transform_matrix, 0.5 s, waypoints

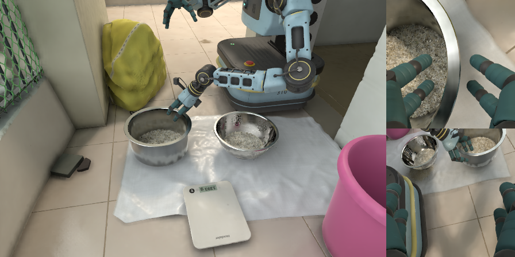R 411 -67 390, -1 76 -65, 95 -19 -24, 112, tips 19 -66 131, 19 66 131, -19 66 131, -19 -66 131. L 479 241 111, 49 -24 -84, -61 -78 -14, 43, tips 19 30 131, 19 -29 131, -19 -29 131, -19 29 131. Camera 577 1111 713, -15 -77 -62, -98 19 1
right matrix: 0.302 0.953 -0.013 0.411 0.620 -0.186 0.762 -0.067 0.724 -0.238 -0.647 0.390; gripper: 0.112; thumb: 0.019 -0.066 0.131; index: 0.019 0.066 0.131; middle: -0.019 0.066 0.131; ring: -0.019 -0.066 0.131
left matrix: 0.615 -0.615 0.494 0.479 -0.584 -0.776 -0.238 0.241 0.529 -0.142 -0.836 0.111; gripper: 0.043; thumb: 0.019 0.030 0.131; index: 0.019 -0.029 0.131; middle: -0.019 -0.029 0.131; ring: -0.019 0.029 0.131

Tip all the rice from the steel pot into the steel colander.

right matrix: 0.301 0.953 -0.012 0.411 0.619 -0.186 0.763 -0.067 0.725 -0.238 -0.646 0.390
left matrix: 0.614 -0.614 0.496 0.481 -0.585 -0.776 -0.236 0.244 0.530 -0.145 -0.836 0.087; gripper: 0.018; thumb: 0.019 0.019 0.130; index: 0.019 -0.018 0.129; middle: -0.019 -0.018 0.129; ring: -0.019 0.018 0.129
